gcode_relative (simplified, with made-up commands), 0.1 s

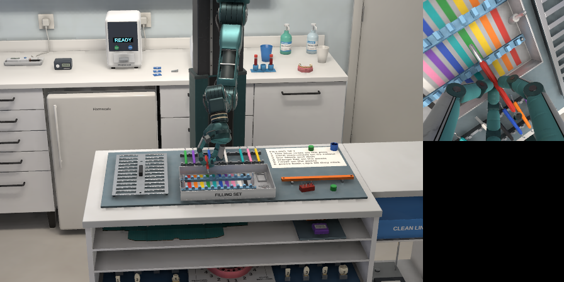R 522 -229 71, -7 -25 -97, -95 -28 14, 6, tips 0 -9 152, 14 8 153, -8 5 152. Base. Camera 2624 -856 1139, -87 26 -41, 29 96 0

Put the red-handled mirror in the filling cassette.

G91 G1 X14.3 Y-17.5 Z-0.9 A-0.9 B0.2 C0.0 S0.0
